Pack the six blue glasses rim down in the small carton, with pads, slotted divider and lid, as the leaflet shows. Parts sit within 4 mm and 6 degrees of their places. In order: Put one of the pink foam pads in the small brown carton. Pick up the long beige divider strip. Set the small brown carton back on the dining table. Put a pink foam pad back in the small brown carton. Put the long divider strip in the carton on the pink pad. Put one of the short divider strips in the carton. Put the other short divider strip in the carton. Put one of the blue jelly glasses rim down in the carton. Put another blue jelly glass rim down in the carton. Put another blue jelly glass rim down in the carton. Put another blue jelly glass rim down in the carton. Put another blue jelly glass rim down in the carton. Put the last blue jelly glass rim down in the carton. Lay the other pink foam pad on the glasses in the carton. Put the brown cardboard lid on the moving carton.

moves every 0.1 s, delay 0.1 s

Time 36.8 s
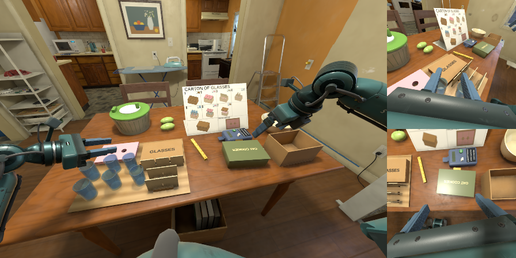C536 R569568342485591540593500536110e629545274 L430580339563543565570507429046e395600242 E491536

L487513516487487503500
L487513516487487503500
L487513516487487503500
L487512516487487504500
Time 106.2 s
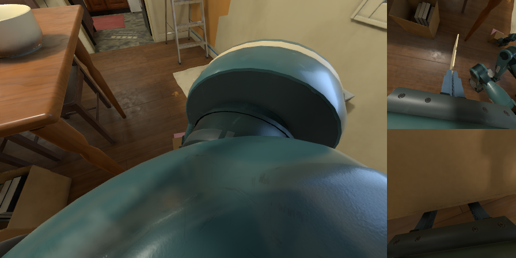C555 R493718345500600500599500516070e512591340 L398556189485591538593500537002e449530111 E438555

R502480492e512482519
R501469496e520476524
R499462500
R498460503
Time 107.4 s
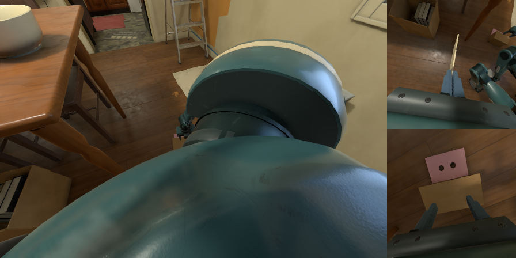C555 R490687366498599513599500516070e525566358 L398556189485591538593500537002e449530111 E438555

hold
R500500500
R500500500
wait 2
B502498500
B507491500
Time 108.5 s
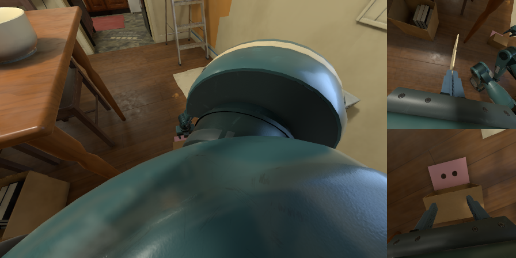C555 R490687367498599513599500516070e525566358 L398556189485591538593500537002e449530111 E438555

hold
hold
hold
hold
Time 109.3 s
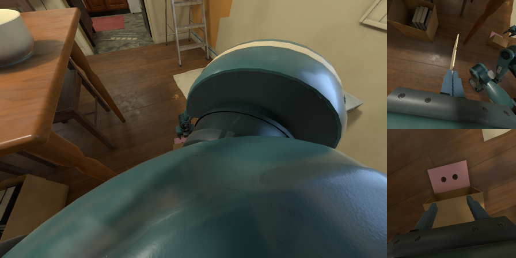C555 R489691368499600509599500516070e524568357 L398556189485591538593500537002e449530111 E438555

R498531505494500499500
R499530501496500500500
R500528500
R502519496
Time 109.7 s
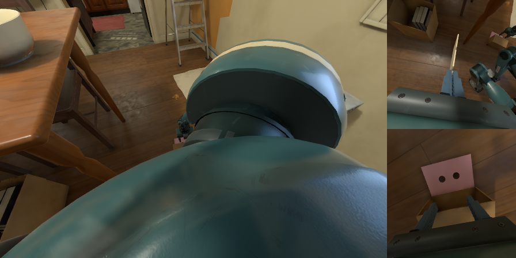C555 R488704370500600500599500516070e518583348 L398556189485591538593500537002e449530111 E438555

R502507491
R501498490
R501493490
R502490488
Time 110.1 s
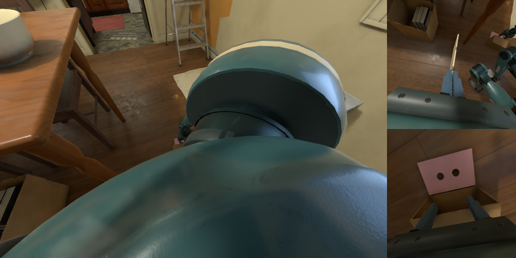C555 R489706366500600500599500516070e518585346 L398556189485591538593500537002e449530111 E438555

R502488486
R503488484
R503488483
R503490482
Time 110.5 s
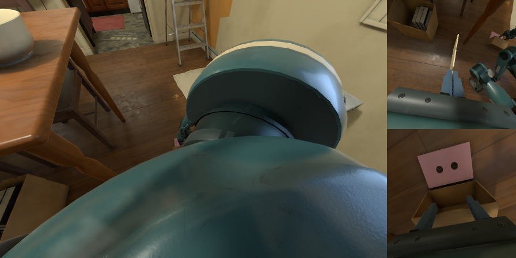C555 R490702360500600500599500516070e519579350 L398556189485591538593500537002e449530111 E438555

R502492481
R503494481
R503495481
R504496481
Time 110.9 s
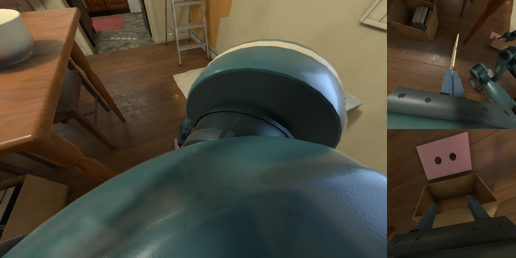C555 R491698352500600500599500516070e522575353 L398556189485591538593500537002e449530111 E438555

R504497480
R503498480
R503499480
R504501480
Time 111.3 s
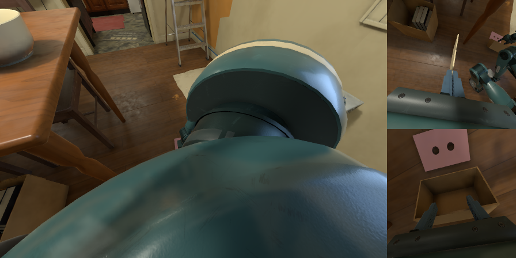C555 R493697344500600500599500516070e524575353 L398556189485591538593500537002e449530111 E438555

R504501480
R502496487501495500500e500498501
R500488498502487501500
R499483505503482501500
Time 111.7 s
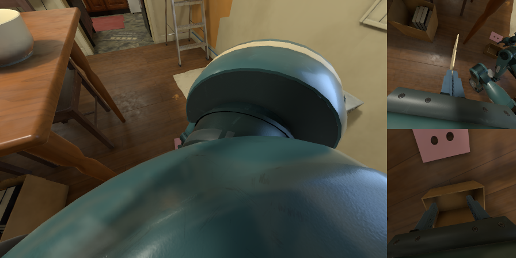C555 R494696337500600501598500521070e525576353 L398556189485591538593500537002e449530111 E438555

R499482506503481501500
R497482506503481502500
R498483506503482502500
R499487505503487501500
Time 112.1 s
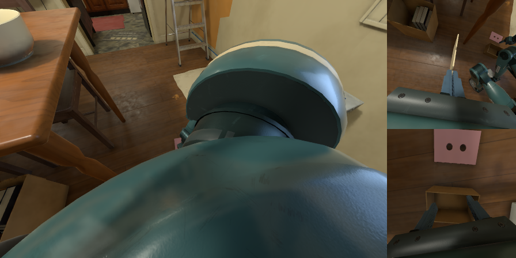C555 R493688340496600506588501547070e528570356 L398556189485591538593500537002e449530111 E438555

R500493503502493500500
R500498501500497500500
hold
hold
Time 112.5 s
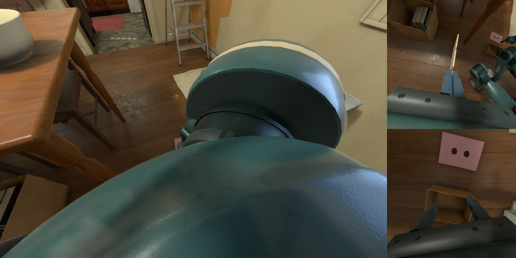C555 R493686341495600507583500556070e529567357 L398556189485591538593500537002e449530111 E438555

R500500500500500500500
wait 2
R500504499500492500466
R500508499500485500500e491503499
R500510499500481500500e488503499
R500510499500481500500e490504498
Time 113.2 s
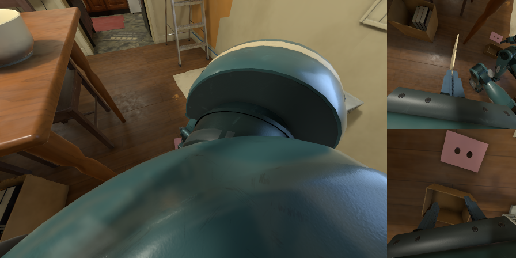C555 R493687341495600506576500565057e528568357 L398556189485591538593500537002e449530111 E438555

R501511498500481500500e495506497
R501510498500481500500e497507497
R500510499500482499500e496507497
R500510499500482499500e495506497
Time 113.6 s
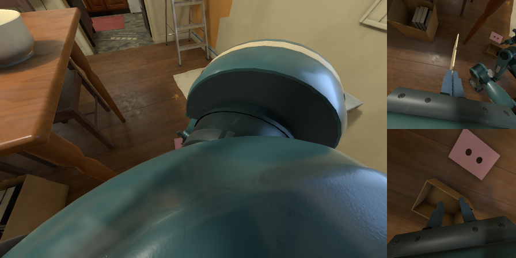C555 R493692340493600505555500584036e525570356 L398556189485591538593500537002e449530111 E438555

R500510498500481500500e497507496
R501510499500481500500e498507496
R500510499500482500500e498507496
R500510499500482500500e497507496
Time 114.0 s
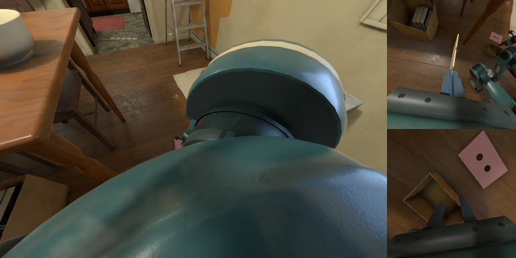C555 R493696340493600503530500595036e523573354 L398556189485591538593500537002e449530111 E438555

R500510498499481500500e496507496
R501510498499481500500
R501510499500482500500
R500511499500483500500e493508494
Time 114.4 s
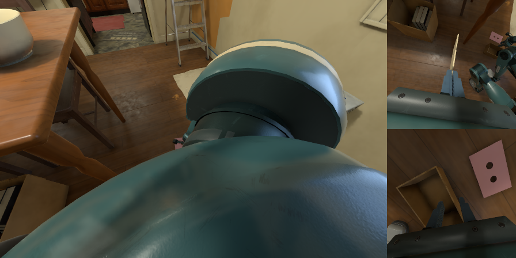C555 R493700339493600500502500600036e521576352 L398556189485591538593500537002e449530111 E438555

R501516499500488500500
R501521499500494500500
R501524500e491519485
R500525500e490521482
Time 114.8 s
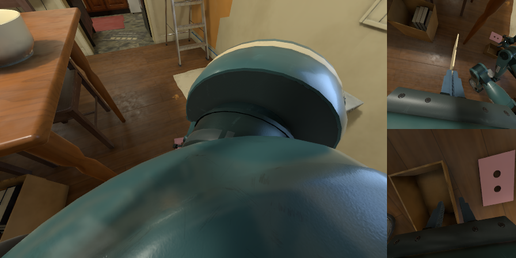C555 R494707339493600499484500599036e517581349 L398556189485591538593500537002e449530111 E438555

R500524499e489520481
R499521500e489518482
R500513500e493511488
Re498504495
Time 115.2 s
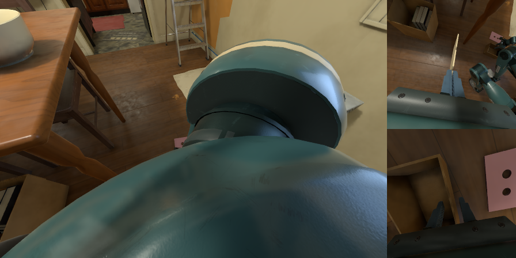C555 R494717339493600499484500599036e512589341 L398556189485591538593500537002e449530111 E438555

hold
R500500501500500500464
hold
hold
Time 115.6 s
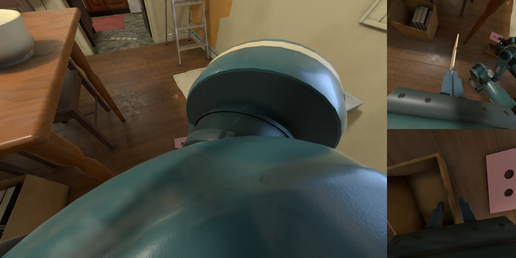C555 R494719339493600499484500599034e512591340 L398556189485591538593500537002e449530111 E438555

hold
hold
hold
hold
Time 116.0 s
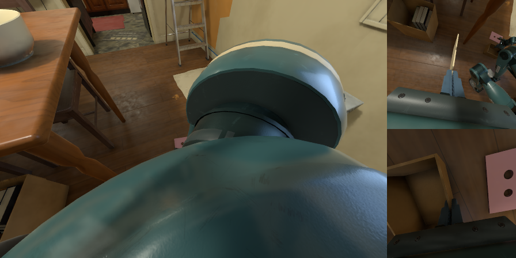C555 R493719339493600499484500599004e512590340 L398556189485591538593500537002e449530111 E438555

hold
R501486501
R500472504
R498461511
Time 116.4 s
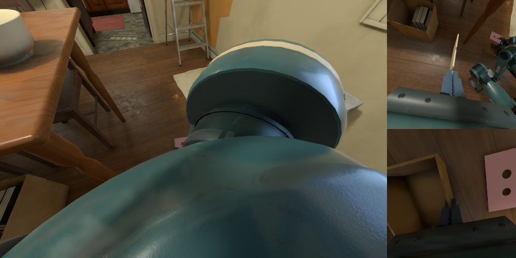C555 R494715339493600499484500599003e514589342 L398556189485591538593500537002e449530111 E438555

R496456514
R496452519e512458528
R496451521
R497451522500499499500
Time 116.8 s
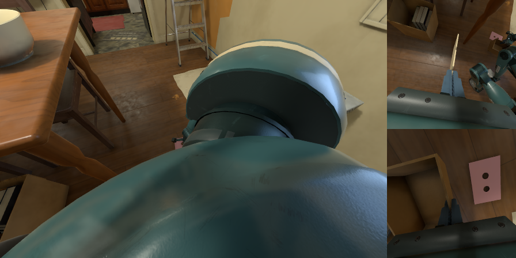C555 R492693347493600499484500599003e524569356 L398556189485591538593500537002e449530111 E438555

R497453521e522464514
R498468515e519478507
R499485507e509490503
R499496502
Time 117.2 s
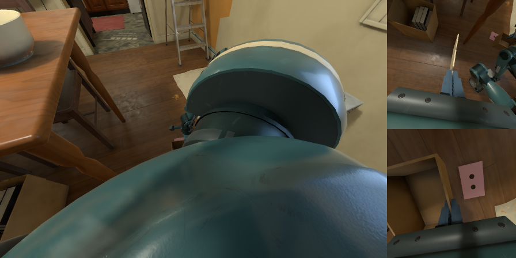C555 R491679353493600499483500599003e530560360 L398556189485591538593500537002e449530111 E438555

R500498501
hold
R500500500
hold
R500500500
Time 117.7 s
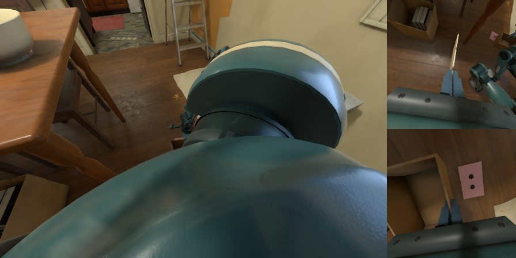C555 R491678353493600499484500599003e531558360 L398556189485591538593500537002e449530111 E438555

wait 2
R500499500 L500499500
R500496500e500496500 L500496500e500496500
R500492500e500492500 L500492500e501491500
R500488500e500487500 L500488500e501487500
R500484500e500484500 L500485500e500484500
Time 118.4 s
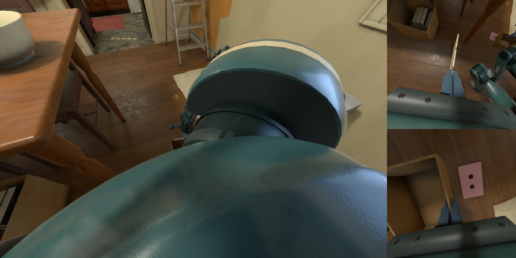C555 R491678354493600499483500599003e531558360 L398556189485591538593500537002e449530111 E438555

R500480500e501480500 L500481500e500481500
R500477499e502478500 L500477500e499480500
R500474499e503475501 L500473500e497479501
R500476500e502477501 L500476500e498480501
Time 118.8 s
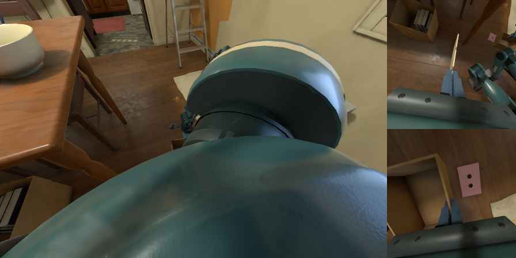C555 R491678354493600499483500599003e531558360 L398556189485591538593500537002e448530111 E438555

R500481501e500481500 L500482500e500482500
R500482500e499481500 L500483500e501481500
R500480500e500480500 L500481500e500481500
R500480500e500480500 L500481500e500480500
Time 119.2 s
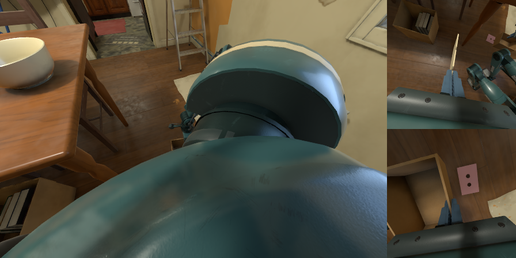C555 R491677354493600499484500599003e532557360 L398555189485591538593500537002e448530111 E438555

R500480500e500480500 L500480500e500479500
R500481500e500480500 L500480500e500480500
R500481500e500481500 L500480500e500481500
R500481500e500481500 L500481500e500481500
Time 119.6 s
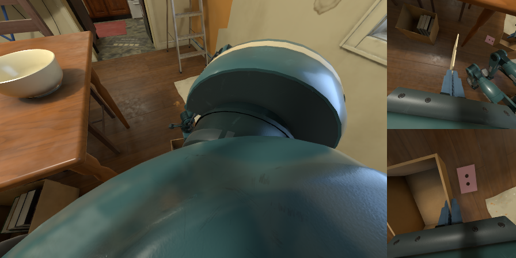C555 R491677354493600499483500599003e532557360 L398555189485591538593500537002e448530111 E438555

R500480500e500480500 L500481500e500481500
R500480500e500480500 L500481500e500480500
R500480500e500480500 L500481500e500480500
R500481499e500480500 L500481500e500480500
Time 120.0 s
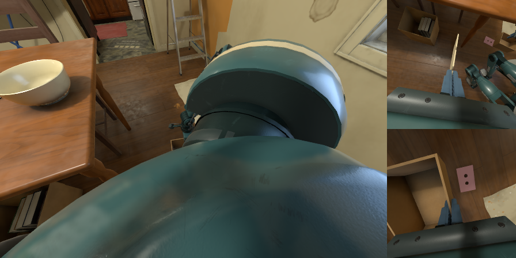C555 R491677354493600499483500599003e532557360 L398555189485591538593500537002e448530111 E438555

R500480499e500480500 L500480500e500480500
R500479500e501479500 L500479500e500480500
R500479500e500479500 L500479500e500479500
R500479500e500479500 L500479500e500479500
